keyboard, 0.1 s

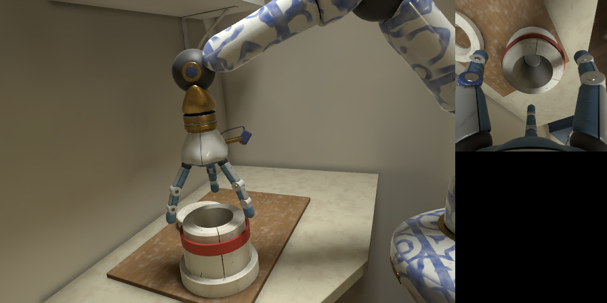R -60 258 551, 0 100 1, -4 1 -100, 142, tips 0 -82 147, 71 41 147, -71 41 147. Base. Camera 420, -3 27 96, 99 11 0

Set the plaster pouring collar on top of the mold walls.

> a2 r4 w8
